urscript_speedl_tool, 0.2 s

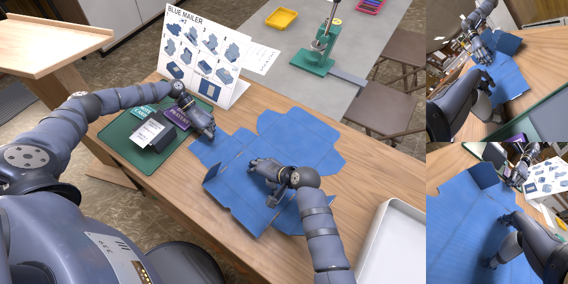R 138 778 317, 0 100 3, -64 -2 77, 96, tips 16 -9 122, 21 106 124, 4 106 125, -13 107 121, -28 104 102. L -61 784 503, 21 95 -21, -69 30 66, 27, tips 16 -17 107, 16 -75 107, 6 -43 74, -10 -40 66, -22 -39 60. Base. Camera 794, -4 85 53, 100 4 0

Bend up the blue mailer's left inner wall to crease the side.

speedl(in_tool([0.000, 0.000, 0.000, 0.00, 0.00, 0.00]), a=5) # right
rq_move(29) # right
set_thumb([0.000, 0.000, 0.000]) # right
set_index([0.000, 0.000, 0.000]) # right
set_middle([0.000, 0.001, 0.005]) # right
set_ring([0.000, 0.000, 0.000]) # right
set_little([0.000, 0.000, 0.000]) # right
speedl(in_tool([0.001, -0.023, -0.050, 0.63, -0.01, 0.00]), a=5) # left
rq_move(185) # left
set_thumb([0.001, -0.005, -0.005]) # left
set_index([0.000, 0.000, 0.000]) # left
set_middle([0.000, 0.000, 0.000]) # left
set_ring([0.000, 0.000, 0.000]) # left
set_little([0.000, 0.000, 0.000]) # left
set_base([0.000, 0.000, 0.00])
